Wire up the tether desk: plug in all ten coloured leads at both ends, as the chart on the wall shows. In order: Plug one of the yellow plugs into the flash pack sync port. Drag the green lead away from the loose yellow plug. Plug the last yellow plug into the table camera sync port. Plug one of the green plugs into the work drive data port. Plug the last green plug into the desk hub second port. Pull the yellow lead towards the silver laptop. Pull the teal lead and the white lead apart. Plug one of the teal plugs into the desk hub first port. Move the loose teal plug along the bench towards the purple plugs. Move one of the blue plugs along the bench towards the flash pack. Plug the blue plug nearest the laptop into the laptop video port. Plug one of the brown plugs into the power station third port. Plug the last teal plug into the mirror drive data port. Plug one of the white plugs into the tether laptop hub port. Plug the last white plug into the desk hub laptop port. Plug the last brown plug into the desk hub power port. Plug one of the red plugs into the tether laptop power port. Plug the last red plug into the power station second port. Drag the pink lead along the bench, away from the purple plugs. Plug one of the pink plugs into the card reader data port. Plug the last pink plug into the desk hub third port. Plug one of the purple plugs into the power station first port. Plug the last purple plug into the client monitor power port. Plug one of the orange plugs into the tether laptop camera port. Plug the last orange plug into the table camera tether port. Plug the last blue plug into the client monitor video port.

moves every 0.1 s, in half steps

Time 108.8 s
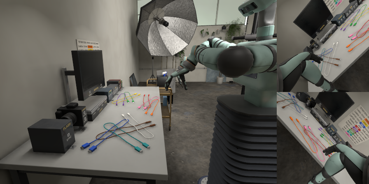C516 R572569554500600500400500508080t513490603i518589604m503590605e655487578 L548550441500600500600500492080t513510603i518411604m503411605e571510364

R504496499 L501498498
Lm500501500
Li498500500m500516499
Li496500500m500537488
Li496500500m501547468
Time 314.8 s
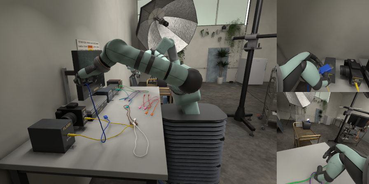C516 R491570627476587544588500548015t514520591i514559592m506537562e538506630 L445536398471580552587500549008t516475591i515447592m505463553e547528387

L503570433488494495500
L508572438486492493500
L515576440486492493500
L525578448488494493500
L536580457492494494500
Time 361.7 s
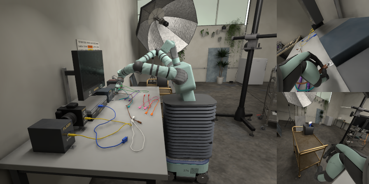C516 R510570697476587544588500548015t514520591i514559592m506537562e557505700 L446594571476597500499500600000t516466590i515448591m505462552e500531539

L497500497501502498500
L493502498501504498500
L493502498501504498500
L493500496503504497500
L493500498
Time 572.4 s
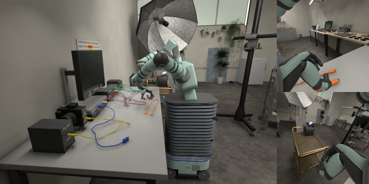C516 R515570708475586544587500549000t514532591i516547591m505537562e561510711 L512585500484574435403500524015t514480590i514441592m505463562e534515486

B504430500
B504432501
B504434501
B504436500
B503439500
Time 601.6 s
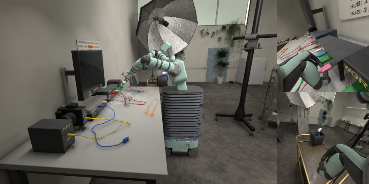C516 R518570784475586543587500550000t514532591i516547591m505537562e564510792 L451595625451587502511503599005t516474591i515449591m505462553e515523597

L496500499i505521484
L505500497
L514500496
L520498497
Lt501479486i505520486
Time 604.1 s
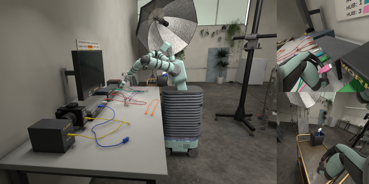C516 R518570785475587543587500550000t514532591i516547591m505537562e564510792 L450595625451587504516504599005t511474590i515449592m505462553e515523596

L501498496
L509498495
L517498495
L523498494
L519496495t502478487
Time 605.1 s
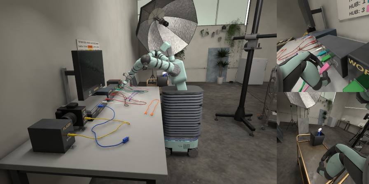C516 R517570784475587543587500550000t514532591i516547591m505537562e564510792 L454595624451587504515504599005t515474590i515450591m505462552e516521595

L536486494
L553484482499492496500
L567488465499480490500t501488495i503513492m500501501
L570492454501472487500t501485493i503515490
L565496449502470485500t502483492i504517489
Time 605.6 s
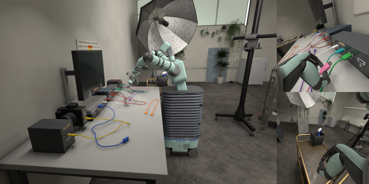C516 R518570784475587543587500550000t514532591i516547591m505537562e564510792 L470593616457590498500503600005t515474589i515450591m505462553e521516589

L563498448504468482500t502481490i504519487
L562500446504466482500t502479488i504520484
L562500446504466482500i505521483
L562498446504466482500
L562498446506466484500
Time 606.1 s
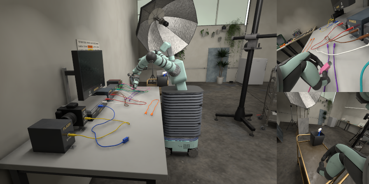C516 R517570784475587543587500550000t514532591i516547591m505537562e564510792 L487594601473596491470501595004t515473589i515450591m505463553e527515578

L562500446508466485500
L558512447508466485500
L553530452508468485500
L538542465505474488500t502481490i505520484
L516544483502486493500t501485493i504517488m500499499
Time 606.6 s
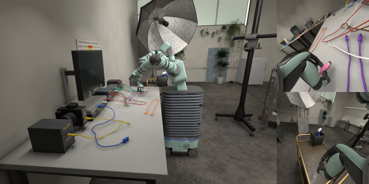C516 R518570784475586544587500550000t514532591i516547591m505537562e564510792 L500601589487599492445500584004t515473589i515450591m505462553e534519567

L503536497t500489496i503514491
L502520501t500490497i503513492
L502508501t500491496i502512492
L502504499t500490496i502511493
hold
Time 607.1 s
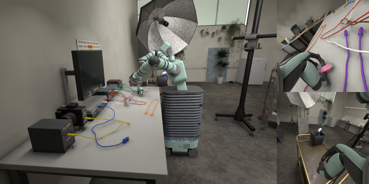C516 R517570784475586544587500550000t514532591i516547591m505537562e564510792 L500607589488599492445500583005t513474590i517450591m505462552e532523568

L502498499t502490496i497510494m500501501
hold
hold
Lt502492497i502509495
Lt501497499i501503498
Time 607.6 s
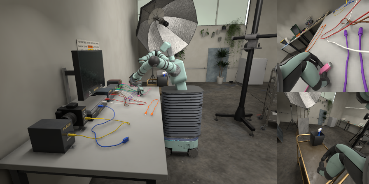C516 R517570784475586544587500550000t514532591i516547591m505537562e564510792 L500607589488599492445500583005t514474590i515450591m505463553e532523568

Lt500501500i500499500
Lt499501500
Lt499502500i499498500
Lt499503500i499498500
Lt499506501i499493500m500500501
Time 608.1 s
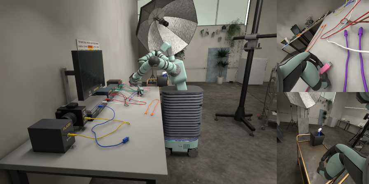C516 R517570784475586544587500550000t514532591i516547591m505537562e564510792 L500607589488599492445500583010t513477590i515447591m505463553e532523568

Lt500507501i499493500m500501505
Lt501506500i499493500m500502506
Li500498500m500501506
Lt502500500m500500506
Lt501497500i501503499m500499503
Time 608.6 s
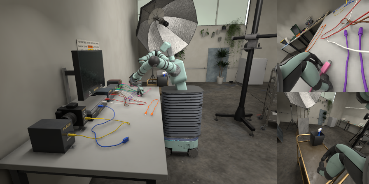C516 R517570784475586544587500550000t514532591i516547591m505537562e564510792 L500607589488599492445500583018t514483590i514440591m505464561e532523567

Lt501493499i501507498m500499499
Lm500500497
Lt500494499i500505499
L502494501t499502501i499496502m500500503
L504478501i499494502
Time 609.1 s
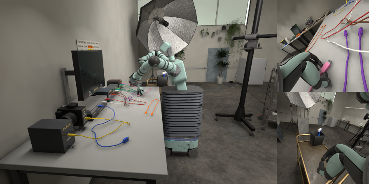C516 R517570784475586544587500550000t514532591i516547591m505537562e564510792 L500606589488599492445500583010t514477590i515445591m506464561e532523568

L504462501499498502500
L507464502492498515500
L510476506483500523500t500501500
L512484507482500526500
L515486508482500526500
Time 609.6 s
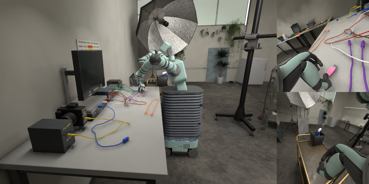C516 R517570784475586544587500550000t514532591i516547591m505537562e564510792 L502599590471594481444499583015t514480590i514441592m505463563e534519568

L517488510482500526500
L518490512481500528500
L518490512481500528500
L517492510482500526500
L514494507486498518500
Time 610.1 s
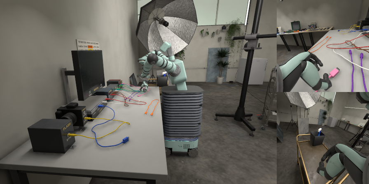C516 R517570784475586544587500550000t514532591i516547591m505537562e564510792 L505596593448579466445500583015t514480590i514441592m505463563e529518574

L512494505491498513500
L507496504494500508500
L504496501
L504496499499500502500
hold
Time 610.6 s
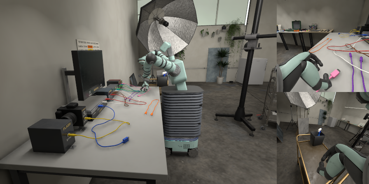C516 R517570784475586544587500550000t514532591i516547591m505537562e564510792 L506596593444574463444500583015t514480590i514441592m505463563e527518577

hold
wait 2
L501496502500492500500
L497496503500484500500
L495496505500478500500
L494494508502472499500
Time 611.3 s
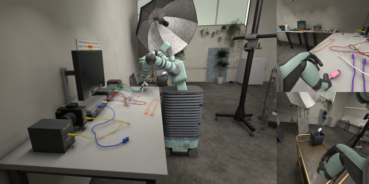C516 R517570784475586544587500550000t514532591i516547591m505537562e564510792 L505595594449574457436500577015t514480590i514441592m505463563e525519578

L495494505502476499500
L499494502500482500500
L500496500500490500500
L500498500500496500500
L500498500500498500500
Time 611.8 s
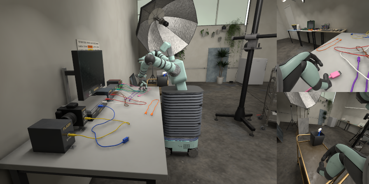C516 R517570784475586544587500550000t514532591i516547591m505537562e564510792 L505595595456575450425500566015t514480590i514441592m505463563e524520580

hold
L502496499
hold
hold
hold
L496506493500498500500
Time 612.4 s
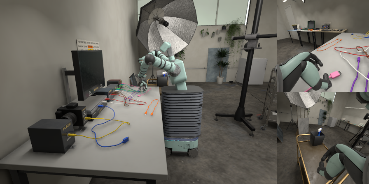C516 R517570784475587544587500550000t514532591i516547591m505537562e564510792 L504595595456575450425500566015t514480590i514441592m505463563e524520580

L490516484
L484524477499498502500
L481528474
L484524477
L489520482
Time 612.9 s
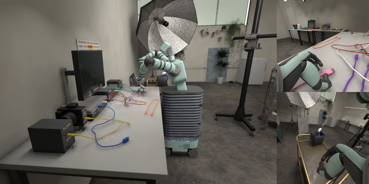C516 R517570784475587544587500550000t514532591i516547591m505537562e564510792 L499602589457574449423500564015t514480590i514441592m505463563e523524578

L495518491
L499518498
L502512499
L502506499
hold
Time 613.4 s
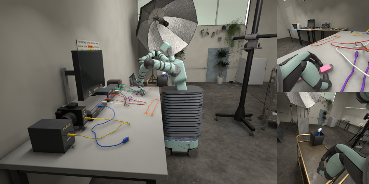C516 R517570784475587543587500550000t514532591i516547591m505537562e564510792 L499606588456574449424500565015t514480590i514441591m505463563e522527578

L502500499
hold
hold
Lt500495500i500505500
hold
hold
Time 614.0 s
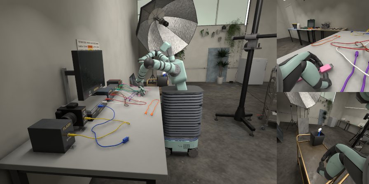C516 R517570784475587543587500550000t514532591i516547591m505537562e564510792 L499606588456574449424500565010t515477590i514444591m505463563e522527578

Li501504500
Li501504500
Lt500498500i501504500
Lt499502500i499500500
Lt500492497i501509496m500500499
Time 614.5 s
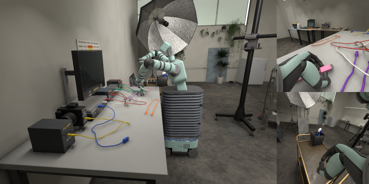C516 R517570784475587543587500550000t514532591i516547591m505537562e564510792 L499606588456574449424500565007t515475590i515448591m506463563e522527578

Lt501483491i503517490m500500497
Lt503477487i505521486
Lt503477486i505521485m500500497
Lm500500497
hold
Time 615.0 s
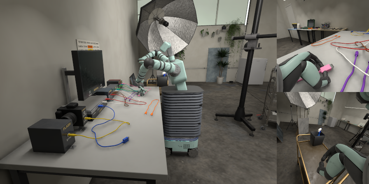C516 R517570784475587543587500550000t514532591i516547591m505537562e564510792 L499606588456574449424500565005t516474591i515449591m506463558e522527578

Lt502477485m500500497
hold
L502492499
L502478499m500500498
L502452499502506499500t501481488i504519488m500500498
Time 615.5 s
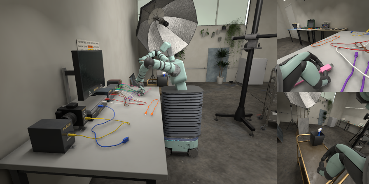C516 R517570784475587544587500550000t514532591i516547591m505537562e564510792 L499604588456574449424500565004t516473591i515449591m506463555e523526578

L502424501501516498500t500485491i503516491m500500498
L493418512501526498500t500489493i503512493m500500498
L477432531501532498500t500486492i503515491m500499498
L465456547501534496500t501484490i501517489m500499499
L455478558503534495500t501484491i500516489
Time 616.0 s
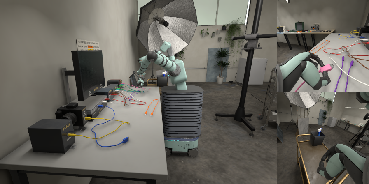C516 R518570784475586544587500550000t514532591i516547591m505537562e564510792 L494587595448577463442500582005t515474590i516449592m506462552e528512579

L450492561503534495500t501488494i501512493
L453498562503536495500i502512493
L453500562503536497500t501486492i503514491
L450502559501536498500t502483491i504516490
L446506554501538496500t502481489i502518487
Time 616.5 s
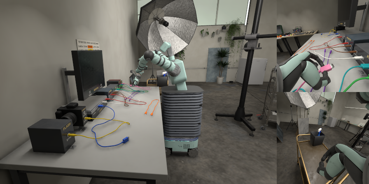C516 R517570784475586544587500550000t514532591i516547591m505537562e564510792 L479587613442580482472501596005t515474590i516449592m506462552e522512590

L441510549503538495500t503479488i504520486
L436516538503536495500t502477485i505521484
L428522524501536496500
L433524512501530498500t502477485
L448520506502518499500
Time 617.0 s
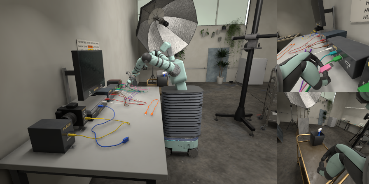C516 R517570784475587543587500550000t514532591i516547591m505537562e564510792 L461593624444583501505501600005t516473591i515449591m506462552e518517594

L465512501502510499500
L481506499
L491502498t502479487i505520486
L498500499501500502500t501483490i504517489
Lt501487493i503513492m500499499
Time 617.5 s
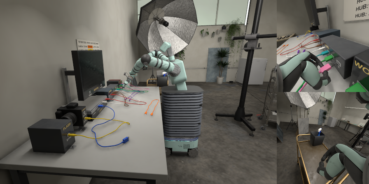C516 R517570784475587543587500550000t514532591i516547591m505537562e564510792 L455595624445583504509501600005t516473591i515449591m506462552e517520595

Lt500490494i502511494
hold
Lm500500501
hold
hold
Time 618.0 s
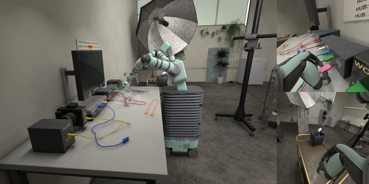C516 R517570784475587543587500550000t514532591i516547591m505537562e564510792 L455595624444583504509501600006t516474590i515449591m506462552e517520595

L496498499499502498500
L492498500497506495500
L492496500494508491500
L490496501493508489500
L489496499495508491500
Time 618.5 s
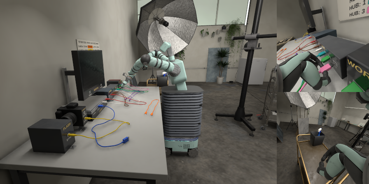C516 R517570784475587543587500550000t514532591i516547591m505537562e564510792 L452595625451587504515504599006t516474590i515449591m506462552e516521596

L491498498496506493500
L494498500497504497500
L496496499t500488495i502511494
L492498500t501485493i503514492
L492500500502498499500t501483491i503516490
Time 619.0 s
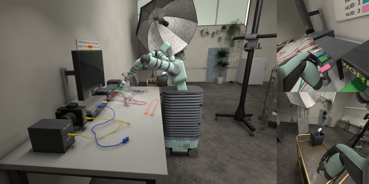C516 R518570784475587543587500550000t514532591i516547591m505537562e564510792 L450595625453588503517506598006t516474590i515450591m506462552e516521597

L491498498502496499500i503515490
L489496499500496500500
Lt502481489i503518488
Lt503479488i503520486
Lt504477486i504521484
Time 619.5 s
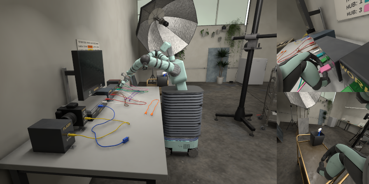C516 R518570784475586543587500550000t514532591i516547591m505537562e564510792 L449595625453588502515506599006t515474590i516449591m506462552e515522599

hold
L496500499501498502500
L494500500
L492502500501496502500
L490502501501496502500
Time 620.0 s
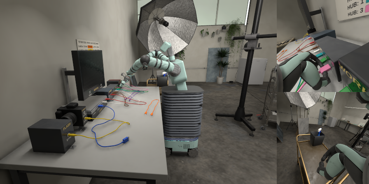C516 R518570784475586543587500550000t514532591i516547591m505537562e564510792 L449595625452588501512506599006t515474590i515449591m506462552e515522600

L487500499501496504500
L485500500501496504500
L485500500501496504500
L487498499502498506500
L485498500t503477485
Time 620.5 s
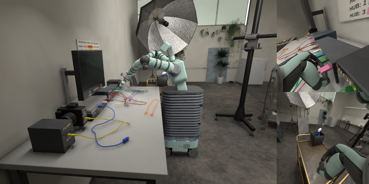C516 R518570784475586543587500550000t514532591i516547591m505537562e564510792 L448595625449586500509506599006t514474590i515449591m506462552e514523601

hold
L487500499
hold
hold
L487500499
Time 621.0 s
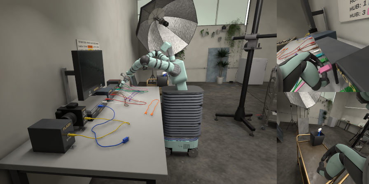C516 R518570784475586543587500550000t514532591i516547591m505537562e564510792 L447595625449586499509506599005t513474590i515449592m506462552e514523601

L485500500
L484500500
L484500500
hold
hold
L490500501t504488494i503512493
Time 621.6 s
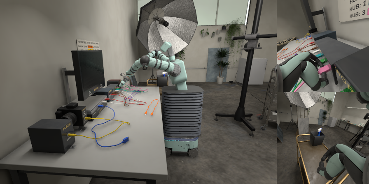C516 R518570784475586543587500550000t514532591i516547591m505537562e564510792 L447595625449586499509506599005t511473590i515449592m506462552e514523601

L494500500t501500500i500501500
L498500501t500501500i499499500
L502500501t500502500i498498500
L506498500t500503500i499498500
L510492499t500503500i499497500
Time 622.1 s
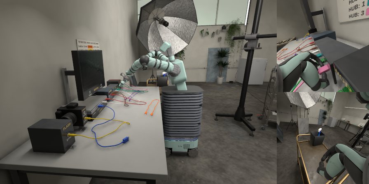C516 R517571785475587543587500550000t514532591i516547591m505537562e564510792 L447595626448586500509506599009t511476590i516446592m506462552e514523601

L514490498t500503500i499496500
L522486496i499497499
L536476494m500501502
L545470492t502500501i499500500m500501505
L542476493e513484480
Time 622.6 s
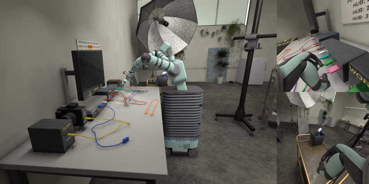C516 R518570784475587543587500550000t514532591i516547591m505537562e564510792 L455590624448586500509505599013t512478590i514443592m506463556e517517597

L529482494500500500500t503500500i500501500m500500505e508492485
L515488496t502500500m500500505e504496493
L510494497m500501504
Lm500501503
L504496499
hold
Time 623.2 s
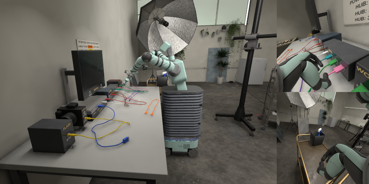C516 R517570784475587543587500550000t514532591i516547591m505537562e564510792 L458588624448586500509505599012t514478591i514443591m506464562e519515595

hold
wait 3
Lt511495502i500493503m499500505
Lt530480500i500471507m498491526
Lt539465490i502453501m498455542
Lt530453478i505448486m498418524
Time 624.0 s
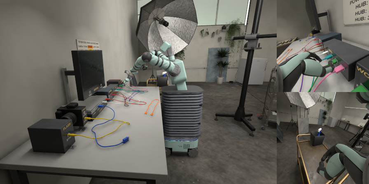C516 R517570784475587543587500550000t514532591i516547591m505537562e564510792 L458588624448586500509505599019t549455589i515406597m503440601e519515595

Lt505452471i507469487m500418496
Lt492465478i506487491m501450480
Lt492483487i504496497m501489492
Lt496497499i499506506m500505503
Lt498512509i493529519m499538516
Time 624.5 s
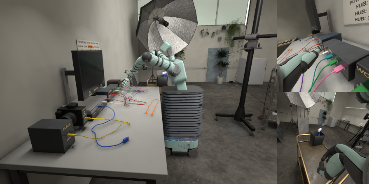C516 R517570784475587543587500550000t514532591i516547591m505537562e564510792 L458588624448586500509505599019t549415564i520387589m503381594e519515595

Lt491525512i492558522m500573500
Lt481534507i496564512m502576470
Lt473535497i500548501m503547462
Lt480525496m502515471
Lt489514495
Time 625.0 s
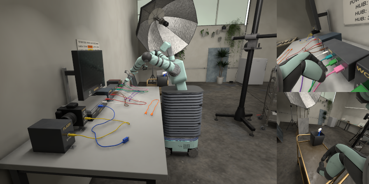C516 R517570784475587543587500550000t514532591i516547591m505537562e564510792 L458588624448586500509505599000t522458571i514457605m505463566e519515595

Lt494507498m500501495
Li500503499
L504498493502500506500t498502499
L505498486504500514500m500500499
L506498478505502519500i500501500
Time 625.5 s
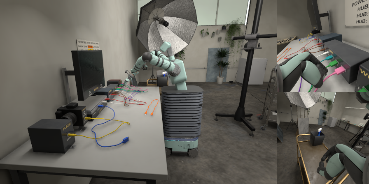C516 R517570784475587543587500550000t514532591i516547591m505537562e564510792 L459588622443582502509504599000t518462568i514460604m505463563e519515593

L507500473507502525500
L509500473507502527500i500499500
L510500475507502525500i500499500
L507500479506500521500
L505498486504500515500
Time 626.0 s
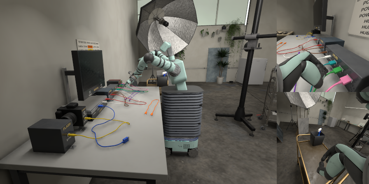C516 R517570784475587544587500550000t514532591i516547591m505537562e564510792 L460588616426567508510500599000t518463568i515461604m505463562e522517585

L504498491503500510500i500499501
hold
L503498497
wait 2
L501496498
hold
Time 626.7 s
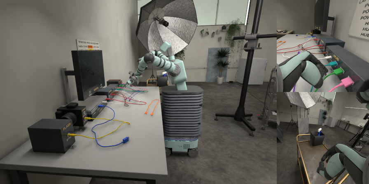C516 R517570784475587544587500550000t514532591i516547591m505537562e564510792 L460588615424565508510500599000t518463568i515460604m505463562e523518583

hold
hold
L493500498501500502500
L484502496
L478508494
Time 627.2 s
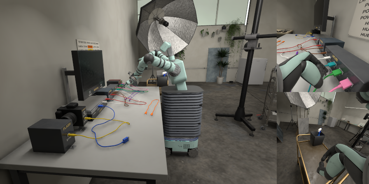C516 R517570784475587543587500550000t514532591i516547591m505537562e564510792 L457589614424564508510499599000t518463568i515460605m505463562e522519583

L475514492498500501500
L482516496e487512514
L492514500e488510516
L492506500e492508508
L488498501e494506508
